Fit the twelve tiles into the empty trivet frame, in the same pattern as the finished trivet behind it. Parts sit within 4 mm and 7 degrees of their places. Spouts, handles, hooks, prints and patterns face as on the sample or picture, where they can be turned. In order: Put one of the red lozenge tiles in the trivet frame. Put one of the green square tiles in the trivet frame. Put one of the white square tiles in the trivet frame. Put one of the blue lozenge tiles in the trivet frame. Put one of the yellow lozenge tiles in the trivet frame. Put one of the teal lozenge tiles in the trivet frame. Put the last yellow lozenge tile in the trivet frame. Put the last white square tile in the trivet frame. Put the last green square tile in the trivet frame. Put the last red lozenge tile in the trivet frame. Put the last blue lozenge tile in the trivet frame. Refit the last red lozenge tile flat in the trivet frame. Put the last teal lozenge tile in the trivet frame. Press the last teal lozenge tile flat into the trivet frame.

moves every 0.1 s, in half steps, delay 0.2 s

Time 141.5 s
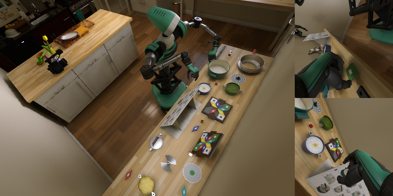C555 R550752462482589459591500459029t515517624i515577625m506544574r490540566l479539560e457712459 L622804562524591467580501561039t515490624i515416625m506457574r490459566l478461559e590747662

hold
L500500500
L503508501
L506516501502502499500
L504522502
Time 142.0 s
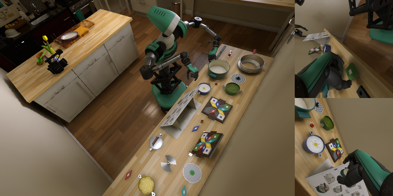C555 R549752461482589459592500460029t515517624i515577625m506544574r490540566l479539560e456713459 L622804562524591467580501561039t515490624i515416625m506457574r490459566l478461559e590747662

L503520501t500498500i500502500
L501518502t500495500i500505500
L500512500t500498500i500502500
hold
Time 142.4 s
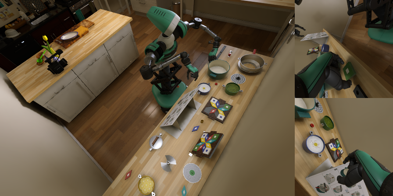C555 R549752461482589459592500460029t515517624i515577625m506544574r490540566l479539560e456713459 L623808563524591467580500560039t515490624i515416625m506457574r490459566l478461559e590750660

hold
L500500500
Lt500495500i500505500
Lt500490500
Lt500495500i500505500
